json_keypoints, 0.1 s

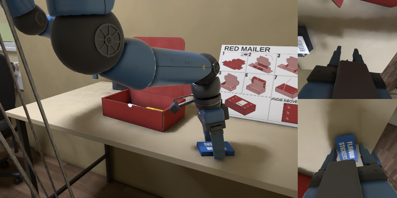R 415 -312 17, 13 -17 -98, -82 -57 0, 72. L 572 291 125, 0 0 -100, -100 0 0, 40. Base. Camera -130 -459 325, 79 53 -30, 56 -83 0
{"right": {"points": [400.3, -291.5, 134.0, 452.9, -286.1, 16.9, 377.7, -338.8, 16.7]}, "left": {"points": [573.0, 290.6, 244.9, 542.7, 290.9, 125.1, 602.3, 290.6, 124.8]}, "base": [0.0, 0.0, 0.000]}

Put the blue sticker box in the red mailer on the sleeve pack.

{"right": {"points": [400.5, -291.5, 134.8, 451.8, -287.0, 17.7, 379.1, -337.9, 17.5]}, "left": {"points": [572.7, 290.7, 245.1, 542.5, 291.0, 125.2, 602.1, 290.7, 125.0]}, "base": [-0.1, 0.1, 0.000]}
